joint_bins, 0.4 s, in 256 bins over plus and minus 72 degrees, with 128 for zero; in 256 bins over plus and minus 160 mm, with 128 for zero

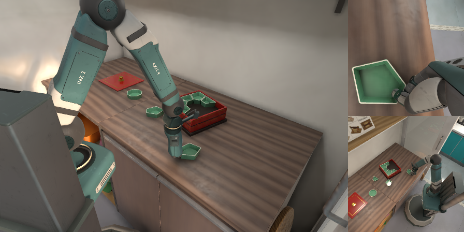R joints 49 21 134 24 117, 321 -262 22, 58 15 -80, -77 -20 -60, 0, tips 34 51 119, 21 50 122, 5 40 64. Torso joints 543. Base. Camera -333 -409 640, 81 20 -56, 25 -97 1

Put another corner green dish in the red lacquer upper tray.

128 124 128 132 128 0 129 126 129 128 128 128 128 128 128 128 128 128 128
